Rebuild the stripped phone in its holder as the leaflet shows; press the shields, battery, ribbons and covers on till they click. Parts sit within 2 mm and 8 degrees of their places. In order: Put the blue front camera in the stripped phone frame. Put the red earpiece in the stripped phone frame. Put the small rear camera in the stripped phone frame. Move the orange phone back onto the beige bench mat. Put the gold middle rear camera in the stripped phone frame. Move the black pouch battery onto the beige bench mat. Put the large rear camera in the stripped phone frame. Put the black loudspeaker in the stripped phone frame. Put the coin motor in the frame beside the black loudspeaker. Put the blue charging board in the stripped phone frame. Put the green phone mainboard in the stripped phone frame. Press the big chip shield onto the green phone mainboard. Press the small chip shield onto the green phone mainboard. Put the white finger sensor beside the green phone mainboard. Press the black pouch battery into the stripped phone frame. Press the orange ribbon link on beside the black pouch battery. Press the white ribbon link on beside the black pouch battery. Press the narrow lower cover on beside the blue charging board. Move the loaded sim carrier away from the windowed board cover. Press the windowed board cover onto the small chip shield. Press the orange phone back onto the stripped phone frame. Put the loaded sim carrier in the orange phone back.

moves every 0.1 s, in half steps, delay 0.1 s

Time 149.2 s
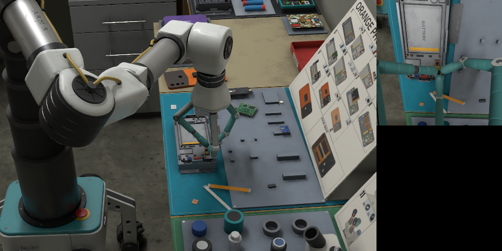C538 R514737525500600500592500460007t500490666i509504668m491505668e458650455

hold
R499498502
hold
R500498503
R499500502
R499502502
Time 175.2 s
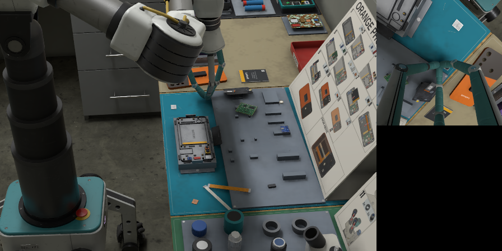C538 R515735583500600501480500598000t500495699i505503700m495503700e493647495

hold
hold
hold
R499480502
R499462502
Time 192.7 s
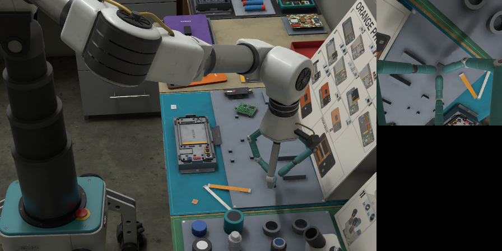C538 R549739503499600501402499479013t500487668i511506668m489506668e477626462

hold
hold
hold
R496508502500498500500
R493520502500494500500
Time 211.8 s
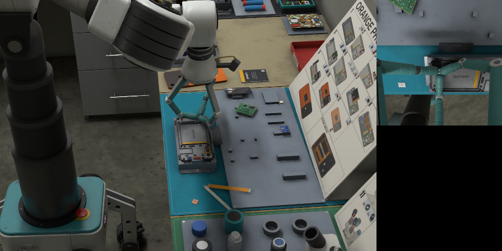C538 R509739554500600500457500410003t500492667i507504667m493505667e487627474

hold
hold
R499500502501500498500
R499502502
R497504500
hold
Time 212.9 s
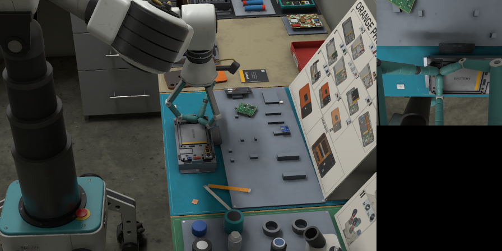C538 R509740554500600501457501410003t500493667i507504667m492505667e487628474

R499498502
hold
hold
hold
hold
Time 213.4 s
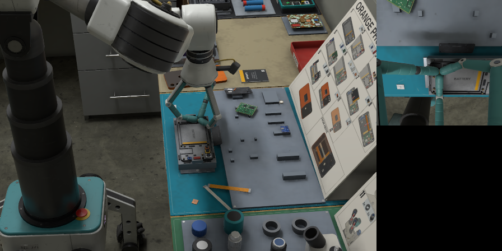C538 R509740554500600501457501410003t500493667i507504667m492505667e487628474

hold
R497498503500498500500
R497498500500494500500
R497500500500492500500
R498500499500498500500
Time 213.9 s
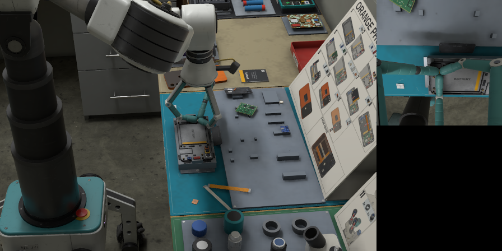C538 R509740554500600501459501409003t500493667i507504667m492505667e487628474

R497500500498506499500
R496500502498512499500
R495500503500512500500
R496500505500498500500
R499500504500488500500
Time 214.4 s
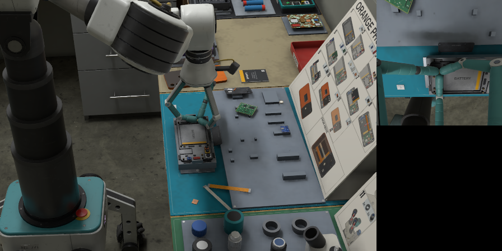C538 R509740554501600500455501411003t500493667i507504667m492505667e487629474

R499500504500490500500t500506498i491496495m510494494
R499500504500500500500
R500500503500510500500
R502500501500512500500
R499500502500506500500
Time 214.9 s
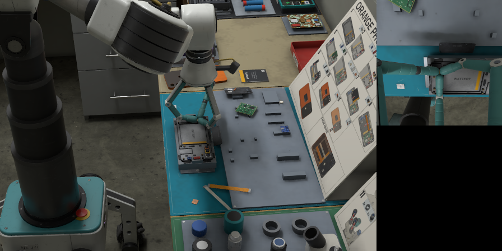C538 R509740554500600501457501410003t500493667i507504668m492505667e487629474

R499500502500496500500
hold
hold
hold
hold
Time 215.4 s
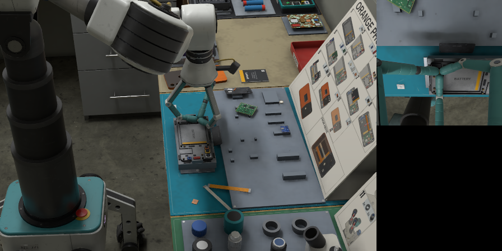C538 R509740554500600501457501410003t500493667i507504668m492505667e487629474

Rt500504498i493497496m507496495
Rt500501499i498499499m502499499
Rt500499500i501500500m499500500
Rt500498500i501501500m499501500
Rt500497500i502501500m498501500
Rt500497500i503502500m497502500
Rt500496501i504503501
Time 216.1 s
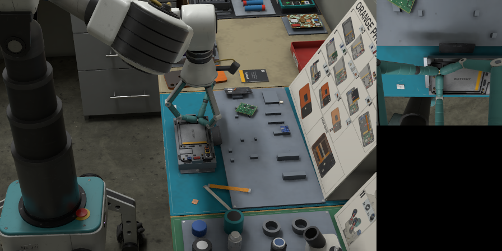C538 R509740554500600501458501409005t500492666i507504667m491506667e487629474

Rt500496501i504502501
R499498502t500496501i503502501
R499498502
R499494502t500497502
R499490502
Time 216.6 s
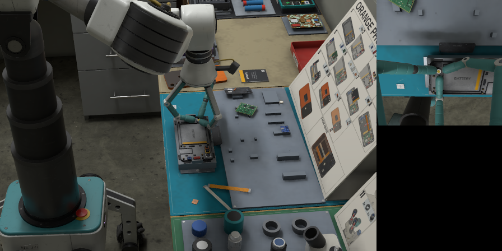C538 R509740554500600501458501409013t500488666i512507667m489507668e487629474

R499484502i500500501
R499476502i499499500
R499470502
R499474502t500501499
Rm500499500
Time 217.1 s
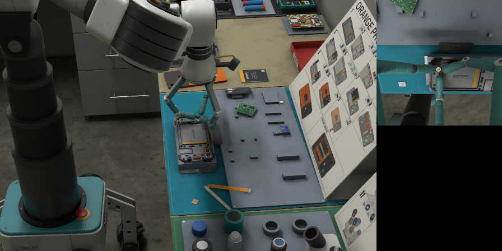C538 R509737554500600501458501409014t500486668i512507668m489507668e487627473

hold
hold
Rt500499500i500500499m499500500
R499494502t500494500i505503499m495503500
R499488502t500488500i510506500m490506500
R499478502t500485501i514508501m486508501
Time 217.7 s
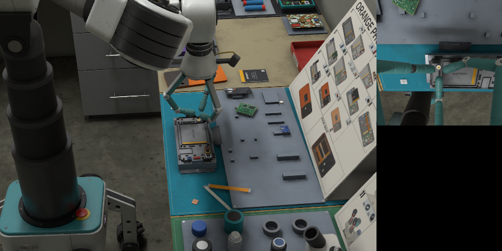C538 R509735554500600501458501409020t500483667i514508667m486508668e487626473

R499472502t500484516i515508516m485509516
R499464502t500483530i515509530m485509530
R502460501i509505524m491505524
R511456496499502502500t500485514i513507514m487508514
R522458490499504502500t500483504i514508505m486508505
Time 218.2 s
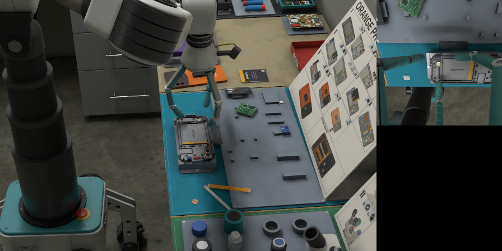C538 R509729554500600501458501409072t500457697i536521696m463521696e486623472

R538466483496508502500t500481501i517510502m483510502
R548476478496510502500t500482500i516509500m485509500
R556484477495512503500t500483500i515509500m485509500
R559492474496514505500t500484500i515508500m485508500
R560496473496514505500
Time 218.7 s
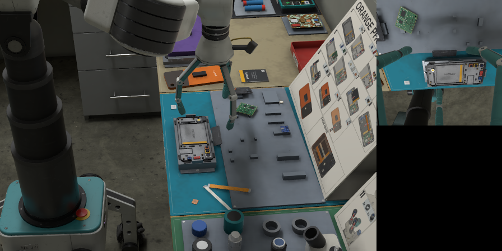C538 R518724550499600498452498412132t500427699i562536700m438536700e486619471

R560498473495516503500i505503500
R562498474495516503500m499501500e514490517
R562498474493518505500
R562498474493518505500
R560496473493516502500
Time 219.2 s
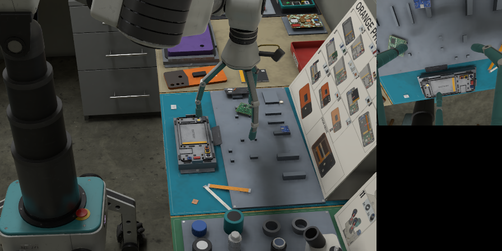C538 R531724544494600495442493419148t500420699i570540700m430540700e489617474

R560496473493516502500
R560498473493516502500
R560502473493514502500
R559510474493514502500
R547524480496510502500
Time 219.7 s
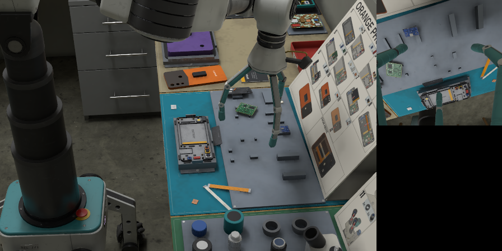C538 R544724538492599492434488426148t500420699i570540700m430540700e492617479

R533536486497508500500
R518532492
hold
R501504498498502499500
hold
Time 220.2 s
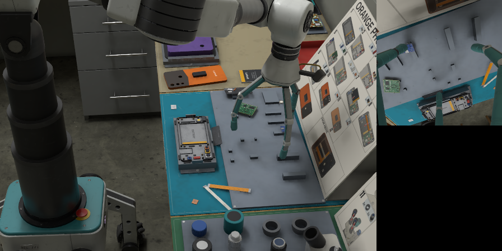C538 R549730535490599491431486429148t500420699i570540700m430540700e494621484

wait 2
R497500503
R495502503
R492506506
R490510505e503502505
R493512505
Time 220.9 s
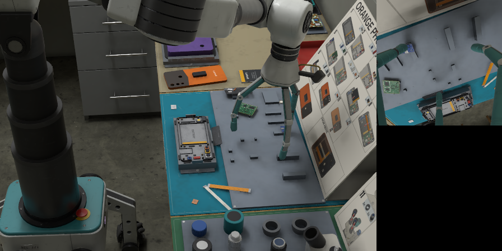C538 R549730535490599490430486430148t500420699i570540700m430540700e495621484

R496512502
R497512500
R497510500
R499510502
R496510502
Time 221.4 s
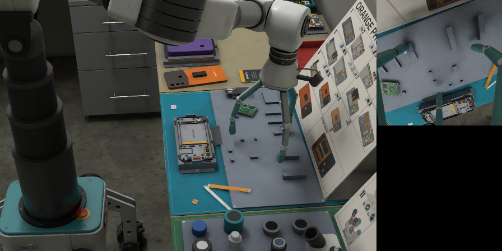C538 R549733535491599490430487430148t500419699i570540700m430540700e495622484

R499498502500500500500
R497496500499500502500
Rt500502501
hold
hold
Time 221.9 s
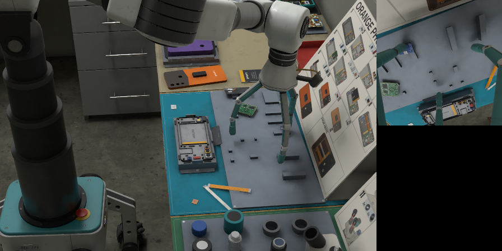C538 R549733536491599491430487429149t500418699i570540700m430540700e495622484

Rt500502501
R497498500
R497498497t500503501
R497500492
R498500487
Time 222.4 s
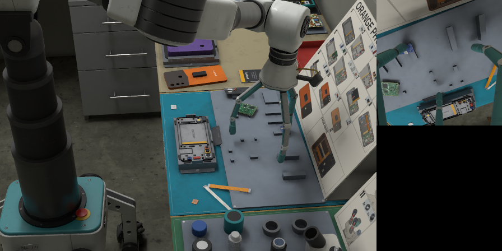C538 R549733536491599491430487429149t500419700i570540700m430540700e495622484

R499500483
hold
Rt500503500
hold
hold
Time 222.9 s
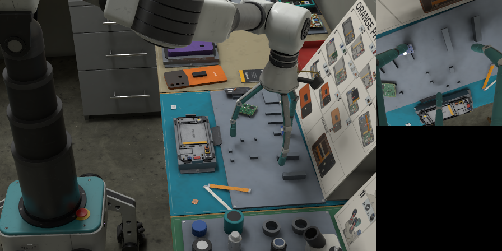C538 R549733533491599491430488429147t500421700i570540700m430540700e494622482

hold
R497498500
R497494500
R497488500t500500501
R497482503t500499500
R498474509
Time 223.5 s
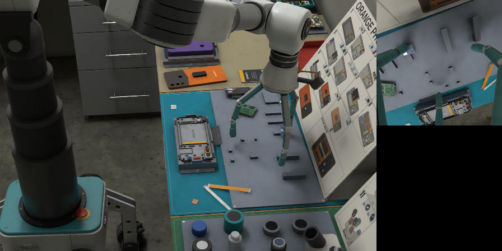C538 R549733533491599491430487429147t500421700i570540700m430540700e494622482

R497472513t500499499
R497476513
hold
R499492504
hold
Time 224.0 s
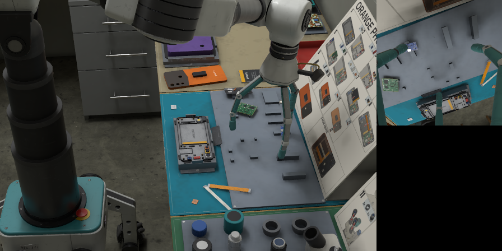C538 R548728534491599490430486429148t500420699i570540700m430540700e494620482

hold
R499488502503500497500
R497480500505500494500
R496476499512500486500
R493480496517500483500
R493486496516500485500
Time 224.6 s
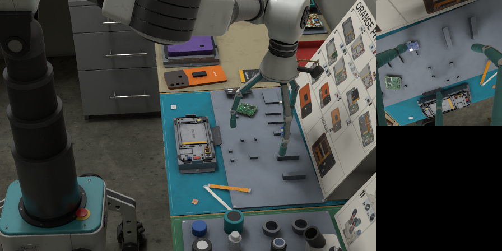C538 R549726534494600493430490429148t500420699i570540700m430540700e492619480

hold
hold
hold
hold
hold
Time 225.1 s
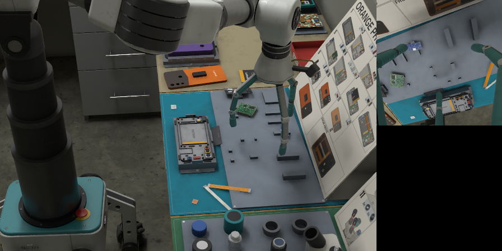C538 R549725534500600500430500429148t500420699i570540700m430540700e488619473

Rt500499500m499501500
Rt500495500i504502500m496503500
Rt500489500i509505500m491505500
Rt500487500i511507500m489506500
Rt500490500i509505500m491505500
hold
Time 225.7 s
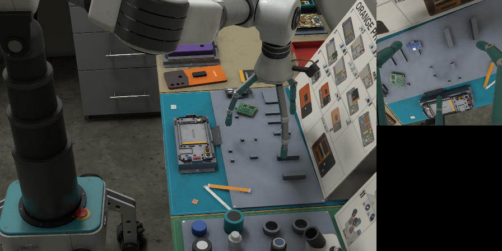C538 R548725534500600500430500429175t500405699i582548699m418547700e488619473

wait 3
R499488504500504500500t500506500i495497500m505497500
R500480506500512500500t500512500i490494500m510494500
R503478508500532500500t500512500i490494500m510494500
R504484511500552500500t500512500i490495500m509495500e506494508
R504490514500566500500t500512500i490495500m509495500e508496509
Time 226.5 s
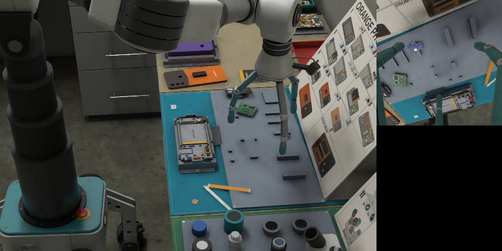C538 R549723535500600500425500434157t500415699i574542700m426543700e488618473

R505494515500574500500t500512500i490495500m509495500
R507496514500576500500t500512500i491494500m509495500
R505496512498576499500t500512500i491494500m509495500
R505496512498576499500t500512500i490494500m509494500
R504498511500576500500t500512500i490495500m510494500
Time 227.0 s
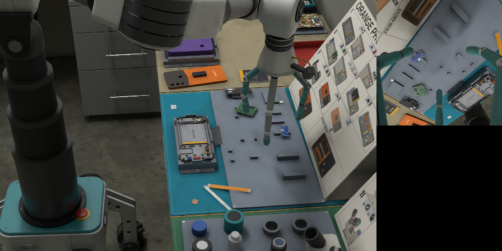C538 R550722537500600500403500478122t500435699i559534700m440535700e489618475

R504498511500578500500t500512500i490494500m510494500e505504507
R502498510500578500500t500512500i490494500m510495500e505502507
R504496511500578500500t500512500i490494500m510494500e505502507
R504498511500576500500t500512500i490494500m510494500e506504511
R504498511500576500500t500512500i490494500m510494500
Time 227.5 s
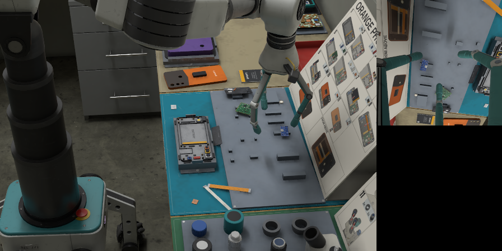C538 R551722539500600500405500532084t500455699i543525700m456526700e490619477

R504498511500576500500t500512500i489494500m511494500
R502498510500576500500t500505500i489494500m511494500
R502498510500576500500t500505500i495497500m510494500
R503498508500578500500i495497500m505497500
R502498510500578500500t500503499i496497499m504498499e506504508
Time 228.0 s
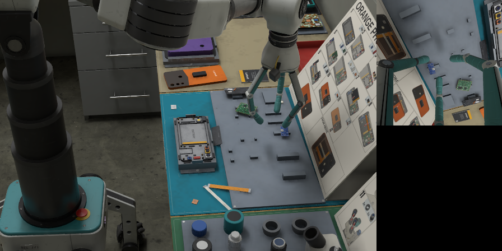C538 R552722541500600500435500576050t500469699i527516700m472516700e491620478

R502496510500578500500t500510497i486492496m512493496
R502496510500576500500t500499500i499500500m501500500
R504498511500578500500t500497501
R504500511500580500500
R504500511499590502500e505504510
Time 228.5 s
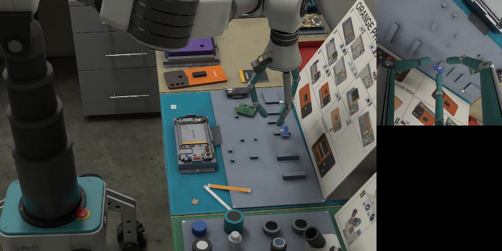C538 R553722542500600500484500599040t500473699i522513699m478513699e492621479

R505500512499600502500
R505500512500608500500
R505502512498612499500
R505504512498614499500
R505506512500616500500e507514514
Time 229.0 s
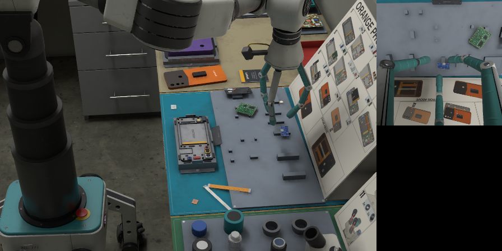C538 R555723545500600500551500586043t500472699i524514700m476514700e493623482

R505508515500616500500e505512512
R505510515500614500500e505512512
R505518515500610500500e505520515
R505526512500600500500e505522515
R504538511500570500500
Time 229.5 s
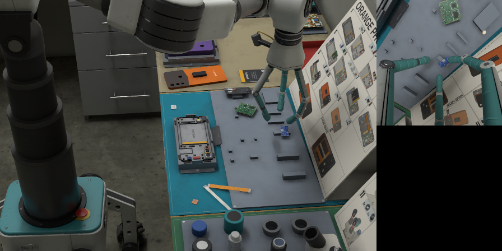C538 R556725547499600500597500523043t500472699i524514700m476514700e494626484

R502546510498538499500
R500536506
hold
hold
R499500502
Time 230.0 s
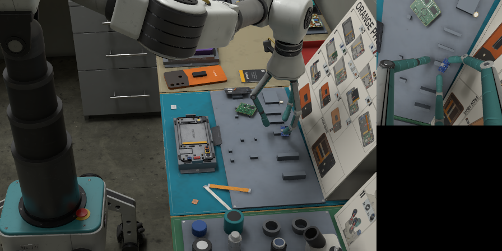C538 R557733548499600500600500492043t500472699i524514700m476514700e495630487

hold
hold
R499506502
R500512500
R500516500
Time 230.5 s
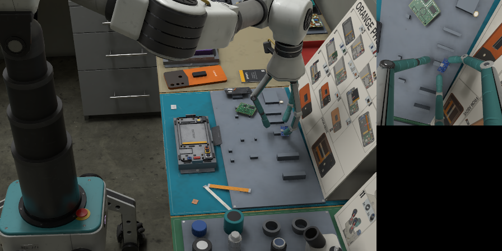C538 R557733548500600500600500492043t500472699i524514700m476514700e495630487

R499512502
hold
R497502503
R499500502
hold
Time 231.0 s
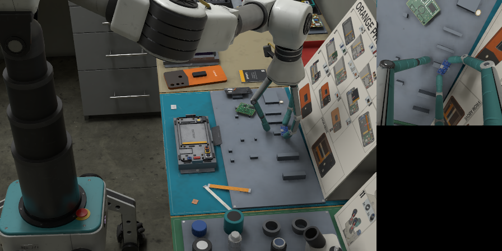C538 R557736548500600500600500492043t500472699i524514700m476514700e495632488

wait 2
Rt500505500i496497500m504497500
Rt500510500
Rt500504500i496497500m504497500
Rt500504501i500501500m500501500
Rt500501500i495498499m505498499
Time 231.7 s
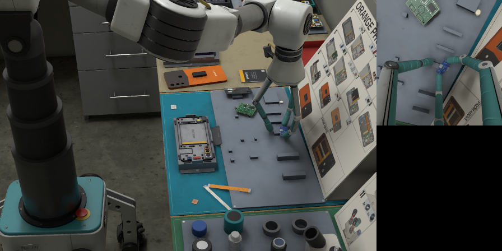C538 R558736548500600500600500492034t500480699i522512700m478512700e495632488

Rt500506498i491495497m509496497
Ri490495497m510495497
hold
hold
hold
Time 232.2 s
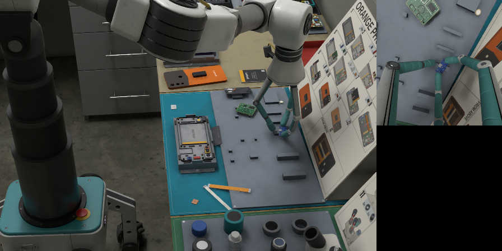C538 R558736548500600500600500492027t500484698i520509699m480509699e495632488

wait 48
R499496502
R499492502
R496488502
R493472502
R486458504500504500500
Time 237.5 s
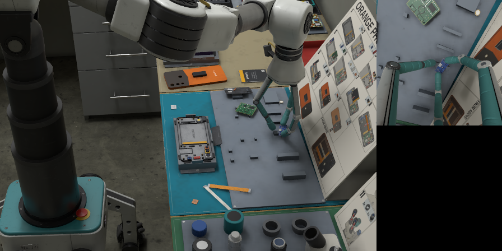C538 R558735548500600500600500492026t500485698i520508699m480508699e495632488

R457446510501520498500
R423446516500544500500e478476455
R391460519500570500500e469484444
R371478524500590500500
R364492526500602500500
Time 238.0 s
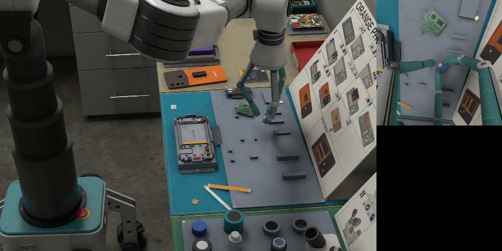C538 R545726550501600500594499467026t500485698i520508699m480508699e492628481

R367496525500608500500
R368496524500610500500e468524464
R367498525502608501500e470526471
R367500525502602501500e471528475
R373504525502590501500e464554480
